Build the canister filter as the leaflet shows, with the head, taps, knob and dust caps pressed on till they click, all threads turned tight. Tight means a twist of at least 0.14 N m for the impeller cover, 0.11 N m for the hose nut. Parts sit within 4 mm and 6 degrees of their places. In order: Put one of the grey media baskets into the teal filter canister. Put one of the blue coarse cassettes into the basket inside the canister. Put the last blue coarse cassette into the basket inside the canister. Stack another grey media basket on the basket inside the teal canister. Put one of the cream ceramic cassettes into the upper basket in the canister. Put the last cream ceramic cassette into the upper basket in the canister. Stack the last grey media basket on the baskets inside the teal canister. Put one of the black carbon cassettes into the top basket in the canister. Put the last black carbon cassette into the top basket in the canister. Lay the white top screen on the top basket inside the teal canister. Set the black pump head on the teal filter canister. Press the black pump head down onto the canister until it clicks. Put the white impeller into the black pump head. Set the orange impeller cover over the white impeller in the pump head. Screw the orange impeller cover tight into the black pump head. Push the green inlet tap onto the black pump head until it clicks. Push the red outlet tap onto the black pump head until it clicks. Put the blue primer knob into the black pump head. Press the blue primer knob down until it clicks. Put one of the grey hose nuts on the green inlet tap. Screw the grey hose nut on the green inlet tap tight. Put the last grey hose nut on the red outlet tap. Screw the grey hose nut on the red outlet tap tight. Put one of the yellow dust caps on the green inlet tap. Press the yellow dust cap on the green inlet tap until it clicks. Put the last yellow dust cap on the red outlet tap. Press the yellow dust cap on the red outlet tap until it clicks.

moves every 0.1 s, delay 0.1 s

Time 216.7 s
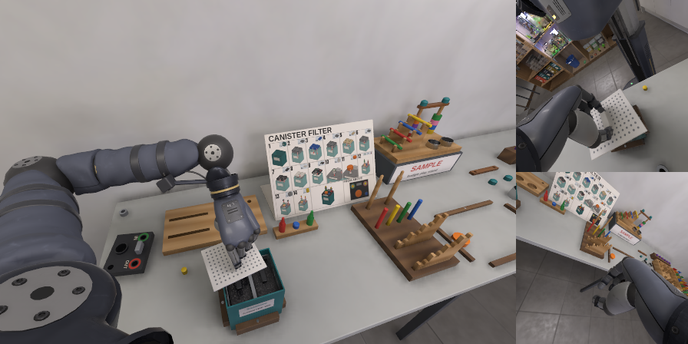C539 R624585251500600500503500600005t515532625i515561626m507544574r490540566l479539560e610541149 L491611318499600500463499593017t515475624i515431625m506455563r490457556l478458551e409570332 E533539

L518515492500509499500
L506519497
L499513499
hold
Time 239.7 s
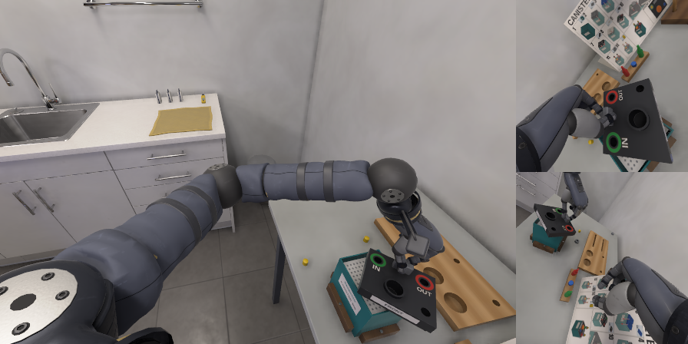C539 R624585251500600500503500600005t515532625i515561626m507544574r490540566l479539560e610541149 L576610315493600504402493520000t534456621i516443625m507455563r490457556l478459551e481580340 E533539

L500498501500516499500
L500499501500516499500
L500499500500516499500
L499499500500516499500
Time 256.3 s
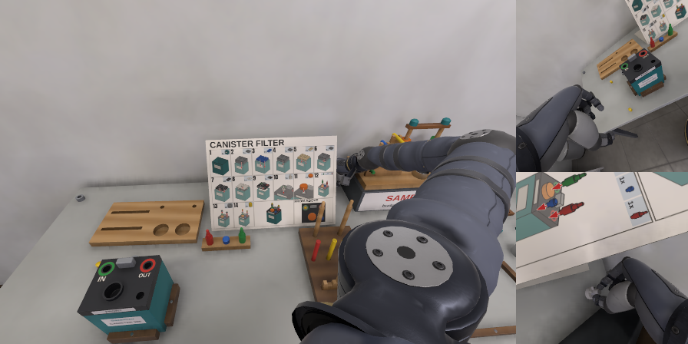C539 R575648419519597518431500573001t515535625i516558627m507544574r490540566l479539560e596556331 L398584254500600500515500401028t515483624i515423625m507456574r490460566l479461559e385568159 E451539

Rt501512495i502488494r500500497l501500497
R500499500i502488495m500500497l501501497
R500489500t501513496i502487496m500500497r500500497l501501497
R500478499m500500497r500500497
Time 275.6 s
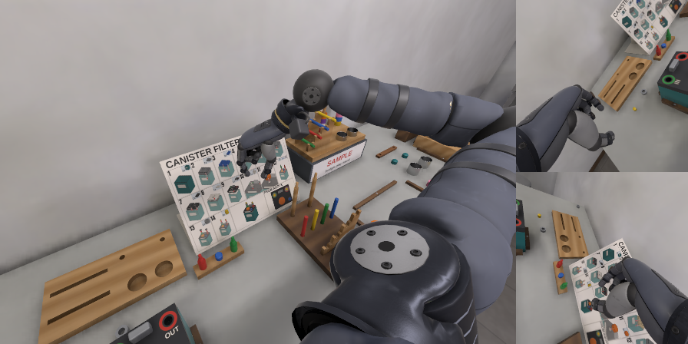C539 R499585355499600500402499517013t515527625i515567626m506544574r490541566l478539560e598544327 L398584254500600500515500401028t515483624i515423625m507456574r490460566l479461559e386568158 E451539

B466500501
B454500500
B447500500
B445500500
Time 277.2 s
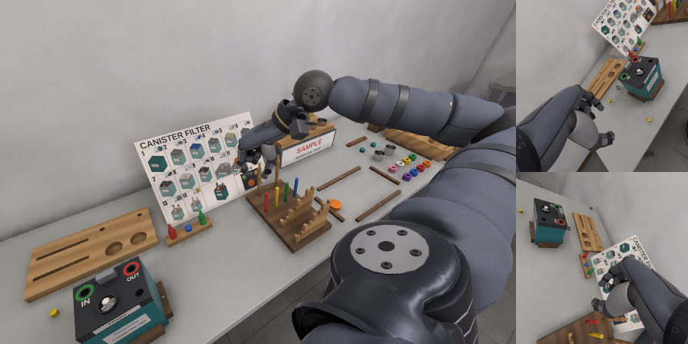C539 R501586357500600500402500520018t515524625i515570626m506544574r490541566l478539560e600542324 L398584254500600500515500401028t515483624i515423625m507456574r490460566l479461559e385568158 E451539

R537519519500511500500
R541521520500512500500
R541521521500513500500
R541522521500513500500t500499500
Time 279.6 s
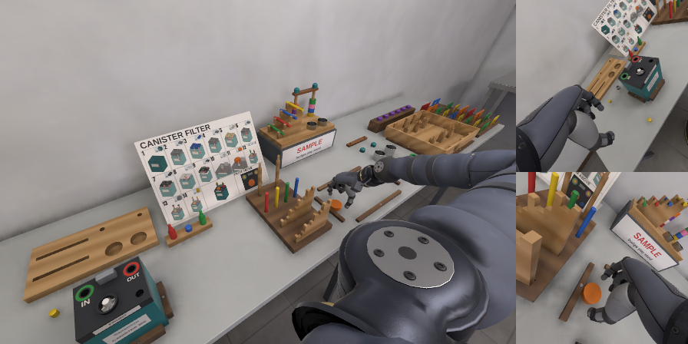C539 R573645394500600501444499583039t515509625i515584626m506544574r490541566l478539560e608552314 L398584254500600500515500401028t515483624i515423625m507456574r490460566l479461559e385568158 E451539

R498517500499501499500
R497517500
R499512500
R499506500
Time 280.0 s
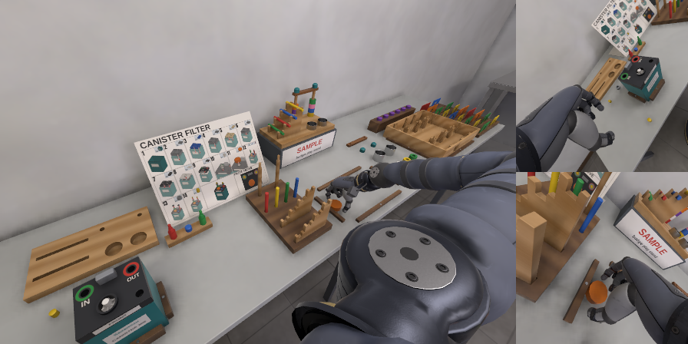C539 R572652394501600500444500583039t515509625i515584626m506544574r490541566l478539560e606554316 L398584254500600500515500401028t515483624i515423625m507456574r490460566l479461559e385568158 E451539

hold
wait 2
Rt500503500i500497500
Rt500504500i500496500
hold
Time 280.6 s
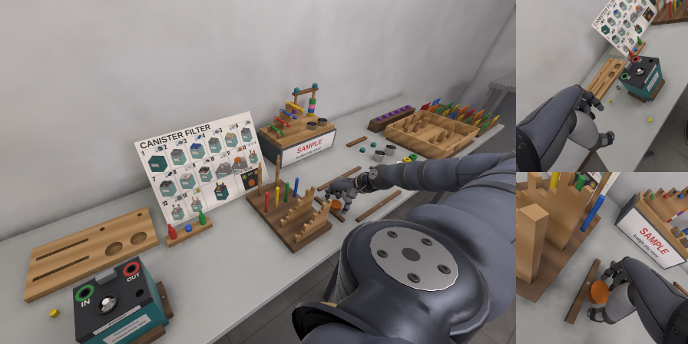C539 R572652394501600500444500583038t515511625i515583626m506544574r490541566l478539560e606554317 L398584254500600500515500401028t515483624i515423625m507456574r490460566l479461559e385568158 E451539

Rt500503500i500495500
Rt500503500i500495500
Ri500495500
Rt500504500i500494500
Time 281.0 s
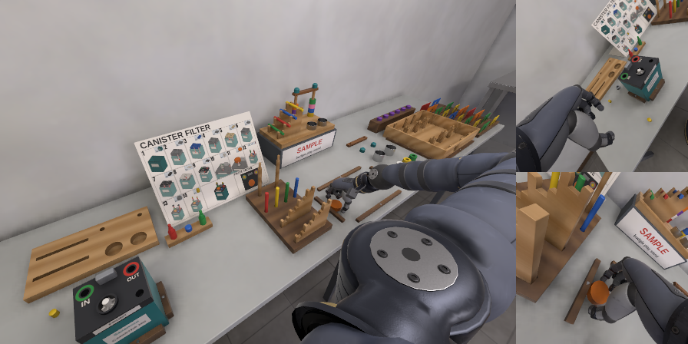C539 R572652394501600500444500583031t515514625i515577626m506544574r490541566l478539560e606554317 L398584254500600500515500401028t515483624i515423625m507456574r490460566l479461559e385568158 E451539

Rt500504500i500494500
Rt500504500i500493500
Rt500504499i500495499r500500499
Rt500509499i501492498m500500498r500500497l501501498
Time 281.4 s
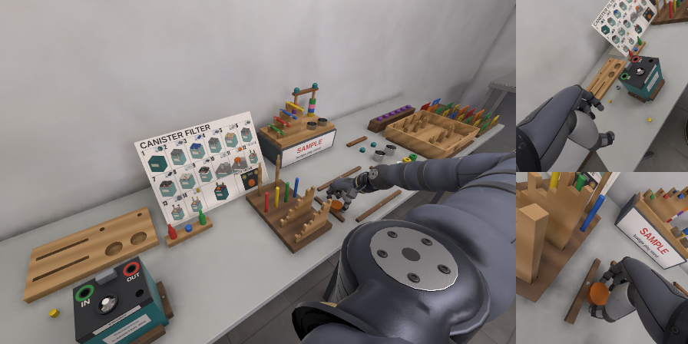C539 R572652394501600500444500583028t515516625i515573626m506544574r490541566l478539560e606554317 L398584254500600500515500401028t515483624i515423625m507456574r490460566l479461559e385568158 E451539

Rt500513498i501488497m500500497
R500498500m500500497r500500497l501500497
R500487500t501514498i501488498m500500497r500500497l501500497
R499475499t501513498m500500497
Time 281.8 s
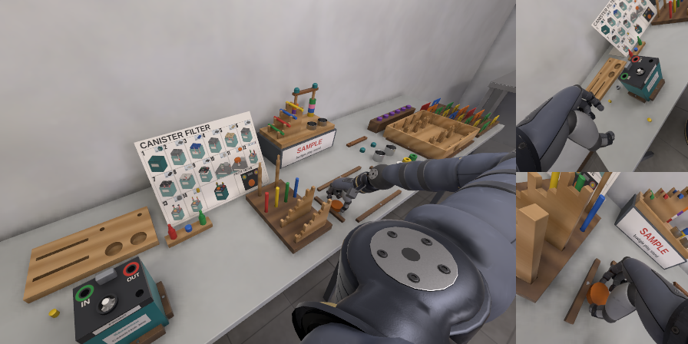C539 R572651394501600500444500583026t515517625i515572625m506544571r490541563l479539557e606553316 L398584254500600500515500401028t515483624i515423625m507456574r490460566l479461559e385568158 E451539

R497462497500499500500m500500497r500500497l500500498
R495453496500497500500i502487497m500500497r500500497l500500498
R490450493499495500500
R485451490499492500500m500500497r500501497l500501498
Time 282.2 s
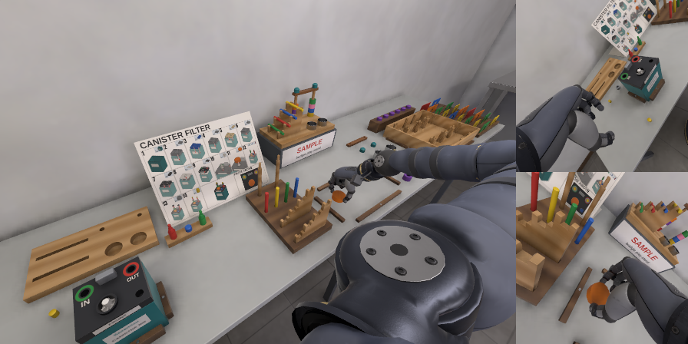C539 R570634393501600500442500581026t515517624i515572626m506544567r490540560l479539554e609544310 L398584254500600500515500401028t515483624i515423625m507456574r490460566l479461559e385568158 E451539

R478456485500488500500
R471463481500485501500m500500497l500501498
R464472476500481501500m500501498r500501498
R459481473500479500500
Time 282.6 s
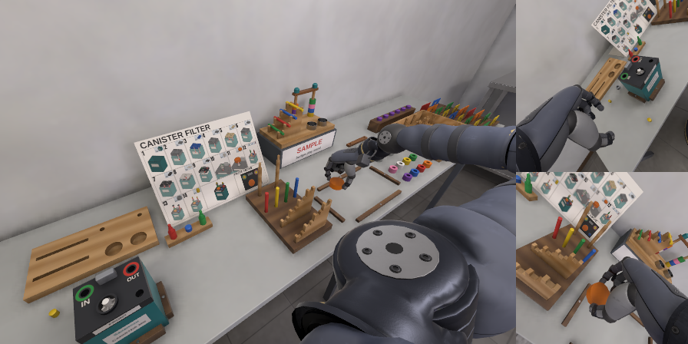C539 R559616386501600500427500569026t515517624i516572625m506544564r490541557l478541552e610540303 L398584254500600500515500401028t515483624i515423625m507456574r490460566l479461559e385568158 E451539

R457489471499478500500
R456494471499477500500m500501499r499501499l500501499
R455495471499476501500
R455495471500476501500
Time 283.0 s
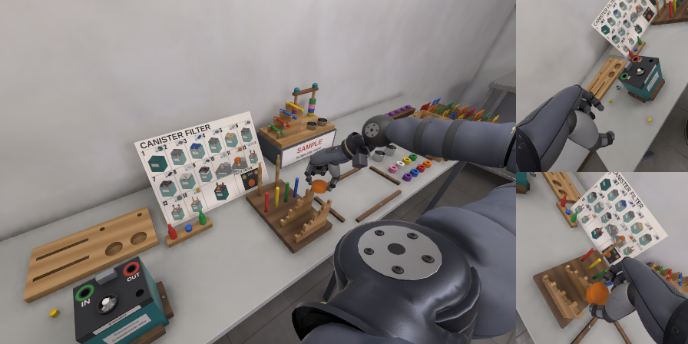C539 R541611373501600500408501540027t515517624i516572625m506545563r490542556l478541551e610542306 L398584254500600500515500401028t515483624i515423625m507456574r490460566l479461559e385568158 E451539

R456496470500477500500
R456496470499477500500
R456496470499477501500
R456496471500477501500
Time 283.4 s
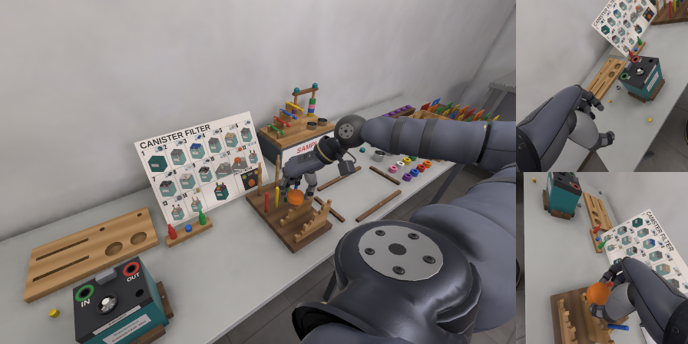C539 R521609360501600500400501505027t515517624i516572625m506546562r490543556l478542551e606545316 L398584254500600500515500401028t515483624i515423625m507456574r490460566l479461559e385568158 E451539

R456495471500477500500
R456495470499477500500
R456496470499477500500
R456496470500477500500
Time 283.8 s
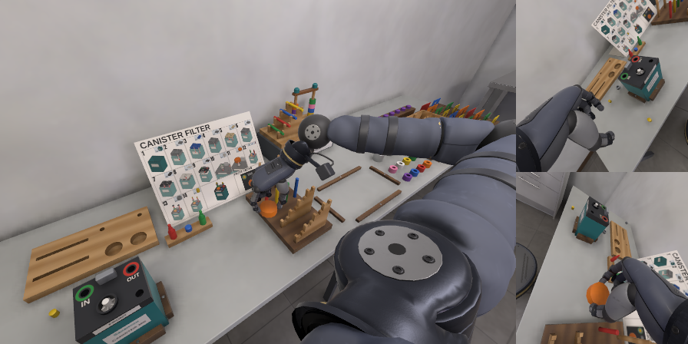C539 R502607346501600500405501470027t515517624i516572625m506546562r490543556l478542551e595551332 L398584254500600500515500401028t515483624i515423625m507456574r490460566l479461559e385568158 E451539

R455495470500477501500
R455495471500477501500
R456495471500477500500
R456495470500477500500e440516532
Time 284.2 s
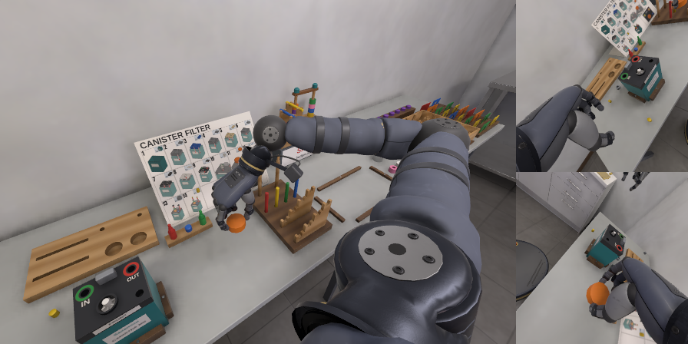C539 R482605333500600501421501439027t515517624i516572625m506546562r490543556l478542551e574560348 L398584254500600500515500401028t515483624i515423625m507456574r490460566l479461559e385568158 E451539

R456496470500477501500
R456496470500477501500
R456495470499477500500
R455495470500477500500t502513498
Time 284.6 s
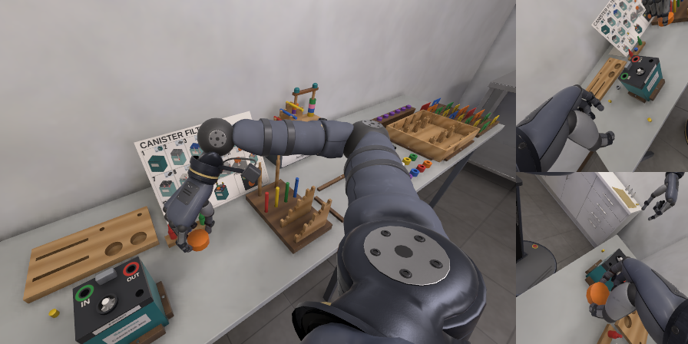C539 R463603320500600501447501415027t515517624i516572625m506546562r490543556l478542551e545565358 L398584254500600500515500401028t515483624i515423625m507456574r490460566l479461559e385568158 E451539

R455495470500477500500
R456495469500477500500e428500495
R456495469500477501500e431497489
R457497470500478501500
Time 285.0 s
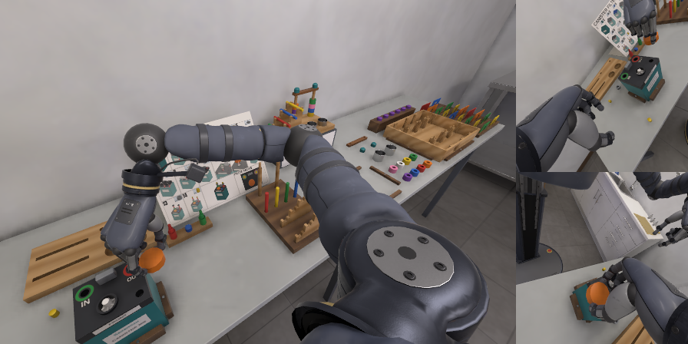C539 R443601307500600501480501402027t516517625i516572625m506546562r490543556l478542551e514567356 L398584254500600500515500401028t515483624i515423625m507456574r490460566l479461559e385568158 E451539

R463503474500480500500
R470509479500483501500
R482516488500490501500
R494520496
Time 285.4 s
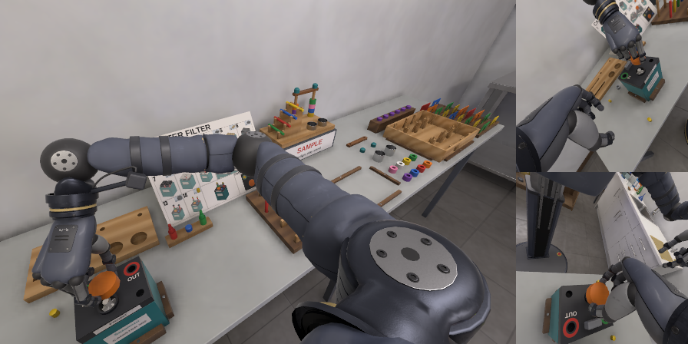C539 R428604297500600500508500400027t516517625i516572625m506546562r490543556l478542551e494569348 L398585254500600500515500401028t515483624i515423625m507456574r490460566l479461559e386568158 E451539

R501513500
hold
R500500500
hold
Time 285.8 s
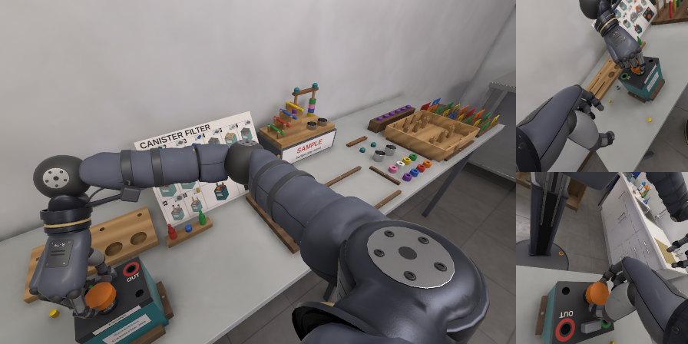C539 R427608296499600501509501400027t516517625i516572625m506546562r490543556l478542551e494571347 L398584254500600500515500401028t515483624i515423625m507456574r490460566l479461559e385568158 E451539

hold
R501502499
R502504499
R502505499
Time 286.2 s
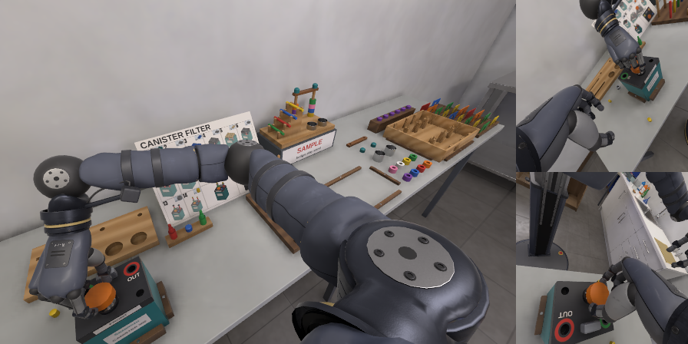C539 R428609296499600501509501400027t516517625i516572625m506546562r490543556l478542551e494571347 L398585254500600500515500401028t515483624i515423625m507456574r490460566l479461559e385568158 E451539

R501506499
R500506500
R500505500e499498500
R500505500
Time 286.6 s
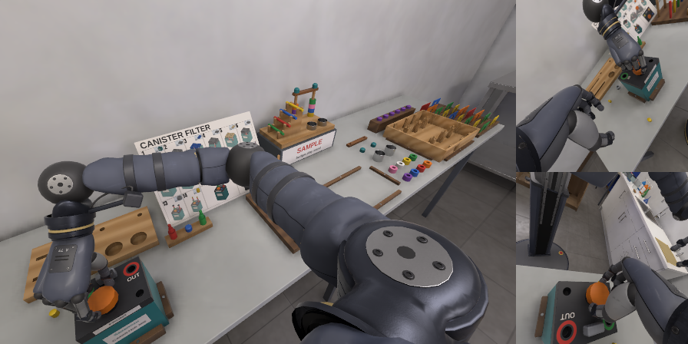C539 R428612296499600501509501400027t516517625i516572625m506546562r490543556l478542551e495572347 L398585254500600500515500401028t515483624i515423625m507456574r490460566l479461559e385568158 E451539

R500504500501500500500
R500503500
hold
hold
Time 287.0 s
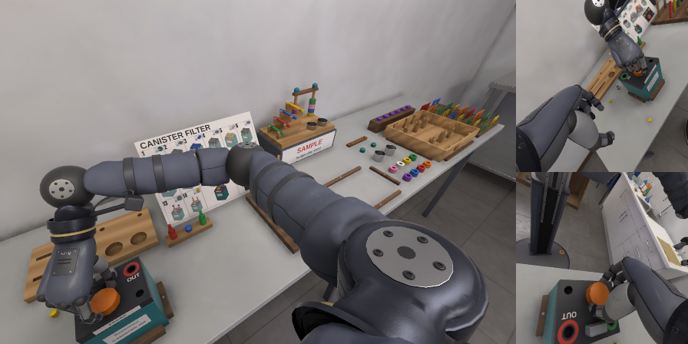C539 R428613296500600501509501400027t516517625i516572625m506546562r490543556l478542551e494572347 L398585254500600500515500401028t515483624i515423625m507456574r490460566l479461559e385568158 E451539

R500499500500510500500
R500499500500522500500t500514497i501487497
R500499500500534500500
R499500501500544500500
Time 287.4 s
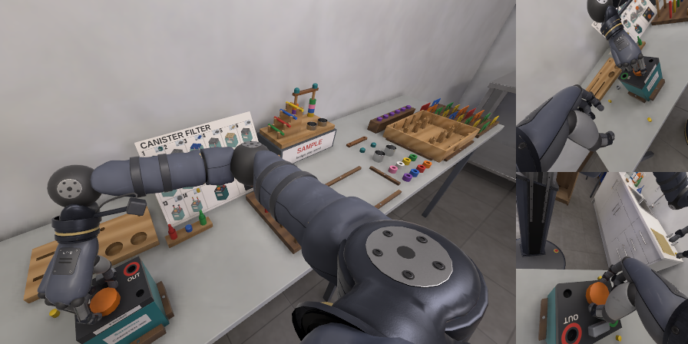C539 R428613296500600502486502401027t516517624i516572625m506546562r490543556l478542551e501573350 L398585254500600500515500401028t515483624i515423625m507456574r490460566l479461559e385568158 E451539

R499500501500547501500t500514498i501486497e529491513
R499499501500546501500
R499499501500544500500
R499500501500543500500e508501502
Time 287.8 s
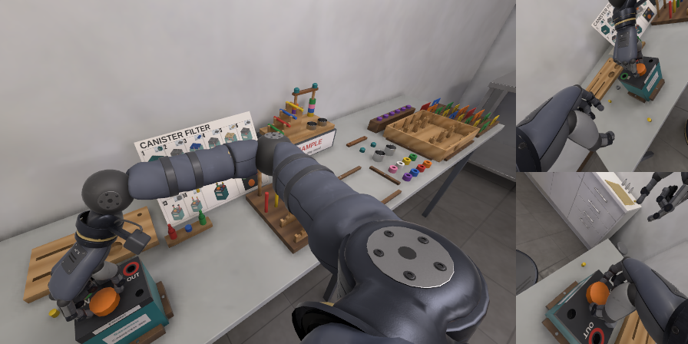C539 R427613296501600501427501432027t516518624i515573625m506546562r490543556l478542551e511569355 L398584254500600500515500401028t515483624i515423625m507456574r490460566l479461559e385568158 E451539

R499500501500544500500
R499499502500546500500
R499500502500548500500
R499500502500549500500
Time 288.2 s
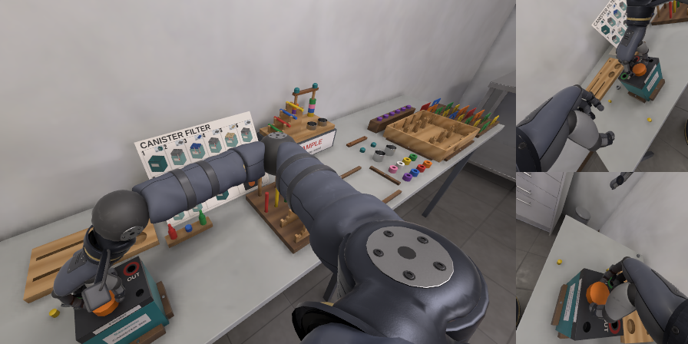C539 R427613296501600500400501492026t516518624i515573625m506546562r490543556l478542551e508572353 L398584254500600500515500401028t515483624i515423625m507456574r490460566l479461559e385568158 E451539

R500499502500550500500
R500499502501550500500
R500500502501545500500e462501480
R501499502500535500500e470490484
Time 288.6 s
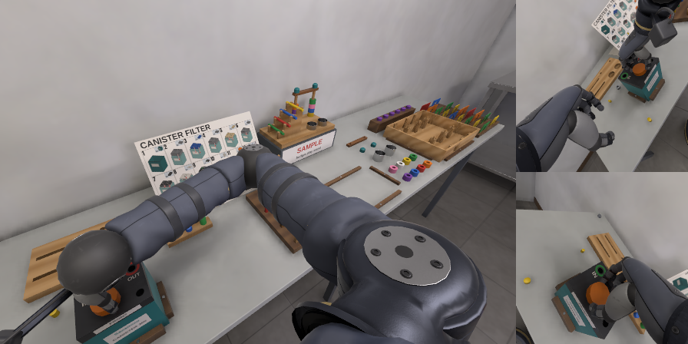C539 R427613296501600499421501561027t516517624i515572625m506546562r490543556l478542551e493575346 L398584254500600500515500401028t515483624i515423625m507456574r490460566l479461559e385568158 E451539

R501499501500522499500e480484491
R501499501500510499500
hold
hold
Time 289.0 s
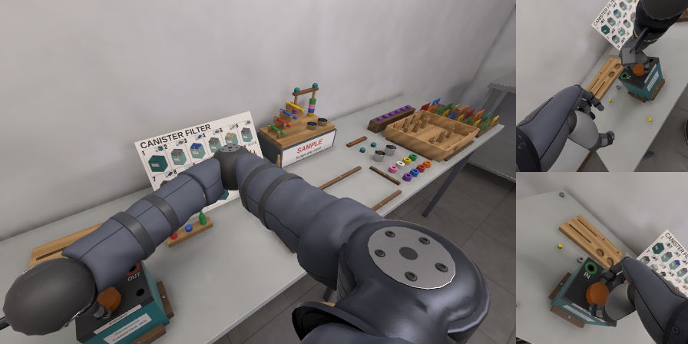C539 R427613297501600499441501581027t516517624i515572625m506546562r490543556l478542551e488571343 L398584254500600500515500401028t515483624i515423625m507456574r490460566l479461559e386568158 E451539

R502499500501500500500t500511498i501489498e499496500
R503500499501499501500t500504499i501496499e500491502
R503500499501493501500t500499500i500501500e504486505
R502499499500485500500t500497500i500501500
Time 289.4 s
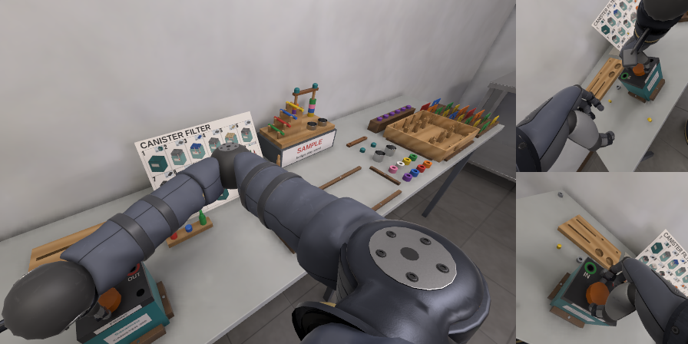C539 R427613297499600500440499580027t516517624i515573625m506546562r490543556l478542551e488567344 L398584254500600500515500401028t515483624i515423625m507456574r490460566l479461559e386568158 E451539

R502500499500469499500t499496500i500502500
R501500500500455500500t499495500i500503500
R501500500499448500500t499498500i500505500m500499505r500499502l500499501
R501500500499447500500m500498507r500498506l501498505
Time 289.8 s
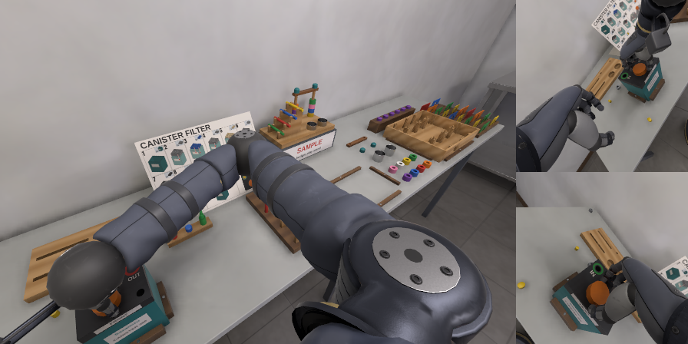C539 R428613296500600501408500539034t516512624i515577626m506545563r490543556l478542551e502565352 L398585254500600500515500401028t515483624i515423625m507456574r490460566l479461559e385568158 E451539

R500499500499451501500m500498507r500499505l500499504
R499499500499455501500t500501500m500499507r500499507l501499506
R499500500499458501500
R499499500499460501500r500499504l501499504
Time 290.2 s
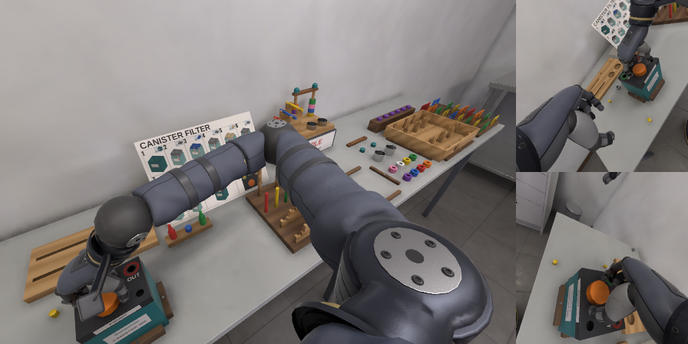C539 R428613296500600500405500469034t515513624i515580626m506543572r490541563l478540557e512563356 L398585254500600500515500401028t515483624i515423625m507456574r490460566l479461559e385568158 E451539

R500499500500461500500r500500502
R500500500500459500500m500500501
R500501500500457500500e482515493
R500500499499454500500
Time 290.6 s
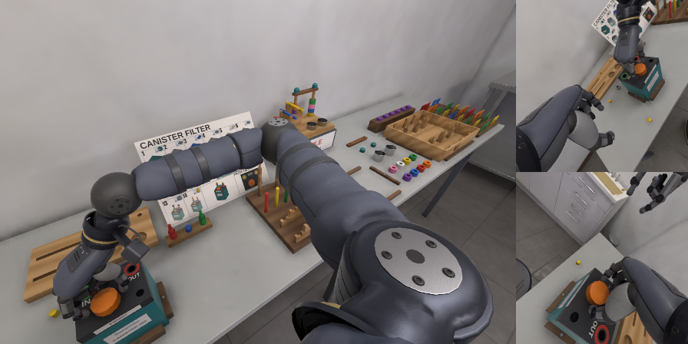C539 R427613296500600500440500420034t515513624i515580626m506543574r490540566l479539559e508565354 L398585254500600500515500401028t515483624i515423625m507456574r490460566l479461559e385568158 E451539

R500500499499450500500
R500500500500448500500
R500500500500447500500
R500499499500447500500e457494475
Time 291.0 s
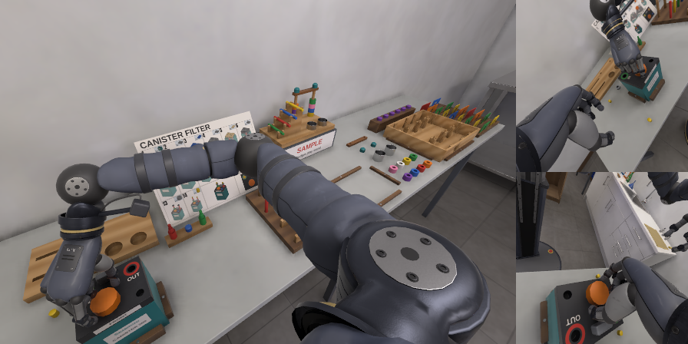C539 R428613296500600499510499401034t515513624i515580626m506543574r490540566l479539559e492569346 L398584254500600500515500401028t515483624i515423625m507456574r490460566l479461559e385568158 E451539

R500500499501447500500
R500500500501452500500e467483476
R501500500501463500500e475475482
R500499501501476500500e484478488
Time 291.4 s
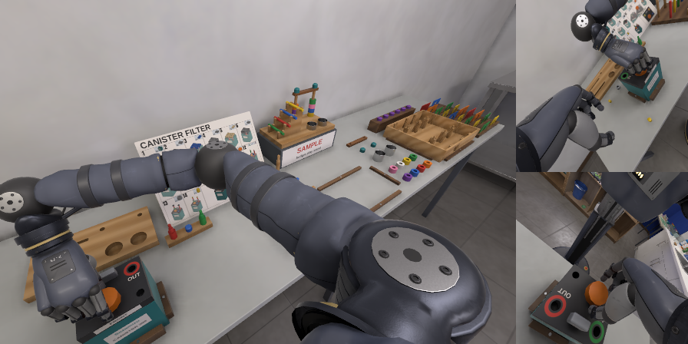C539 R428613296500600499574499433034t515513624i515580626m506543574r490540566l479539559e478562337 L398585254500600500515500401028t515483624i515423625m507456574r490460566l479461559e386568158 E451539

hold
hold
hold
hold
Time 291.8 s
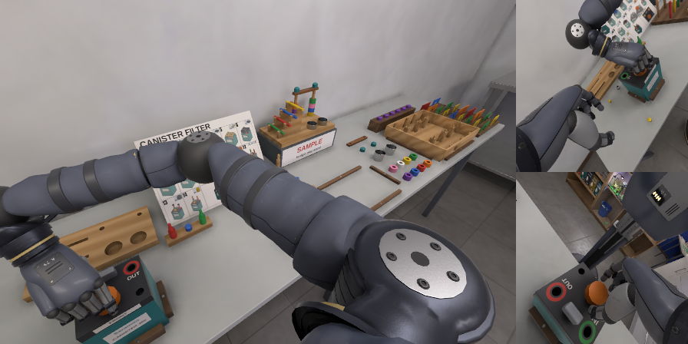C539 R428612296501600499583499445034t515513624i515580626m506543574r490540566l479539559e476559335 L398584254500600500515500401028t515483624i515423625m507456574r490460566l479461559e385568158 E451539

Rt500505500i500495500
hold
Ri500495500
Rt500499500i500495500
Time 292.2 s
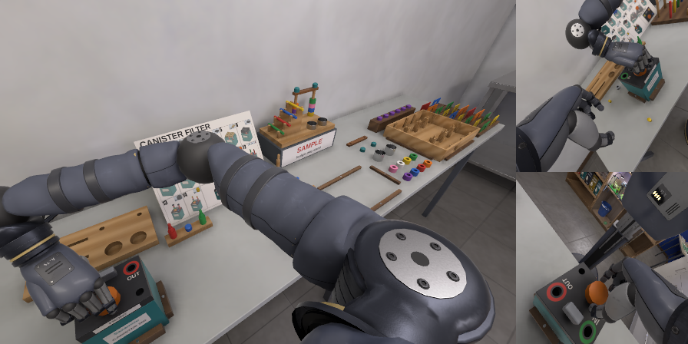C539 R428612296501600500583499445028t515517624i515576626m506543574r490540566l479539559e476559335 L398584254500600500515500401028t515483624i515423625m507456574r490460566l479461559e385568158 E451539

Ri500494500
R501500500t500502500i500497500
Rt500508499i501493498m500500498r500500499l500500499
Rt500513498i501489497m500500497r500500497l501500497
R500500501500504500500t500513498i501488497m500500497
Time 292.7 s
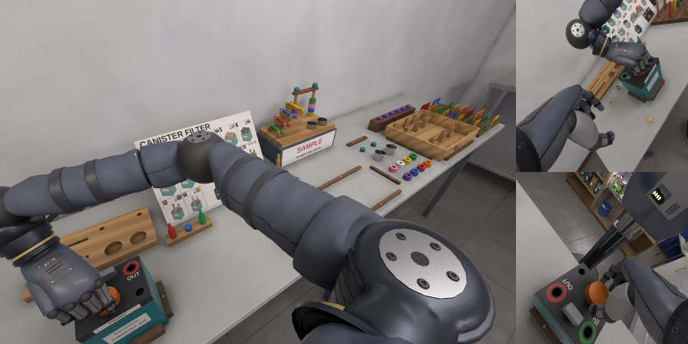C539 R428612296501600500583499445026t515517624i515573625m506543573r490540565l479539558e476559336 L398584254500600500515500401028t515483624i515423625m507456574r490460566l479461559e385568159 E451539

R500500502500514501500t501513498i502487498m500500497r500500497
R500500502500527501500m500500497r500500497l501500497e517502515
R500500502500540500500i501487498m500500497
R500500502500548500500m500500497r500500497e535501526
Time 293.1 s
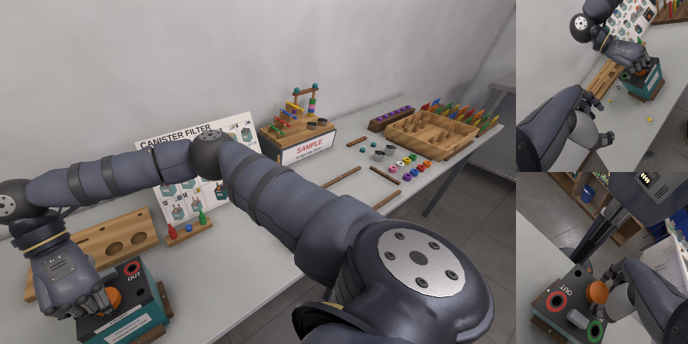C539 R428614297500600500557500418025t514519624i516574625m506543569r490540561l479539555e483562342 L398585254500600500515500401028t515483624i515423625m507456574r490460566l479461559e385568158 E451539

R500500501500552500500m500500497r500501497l500500498
R500500501500553500500e542496525
R500500501500552501500m500500497r500501498l500501498
R500500501500550501500e537486517
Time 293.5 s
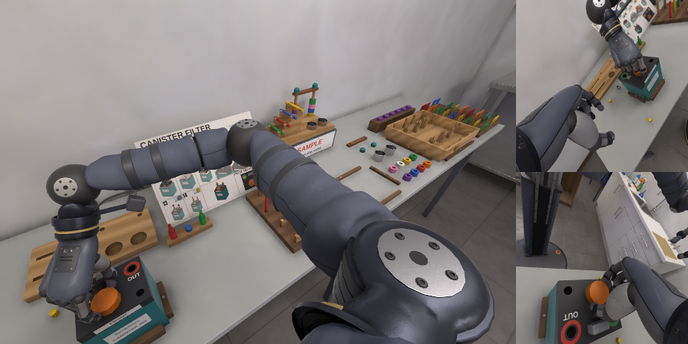C539 R427613297500600501483501401025t515519624i515574625m506543566r490541558l479539553e500559352 L398584254500600500515500401028t515483624i515423625m507456574r490460566l479461559e385568158 E451539

R500500501500547501500m500501498r500501498l500501499
R500500501500543501500e522473507
R500500501500538500500
R500500501500534500500m500501499r499501499l500501499e506470499
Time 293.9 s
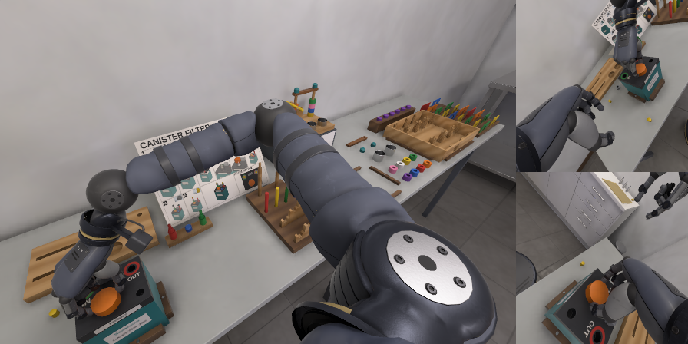C539 R427613297500600501427501431025t515519624i515574625m506544564r490542557l479540552e509549355 L398584254500600500515500401028t515483624i515423625m507456574r490460566l479461559e385568158 E451539

R501501501500532500500e502471497
R501501501500532500500
R501501501500533500500
R500501501500533500500
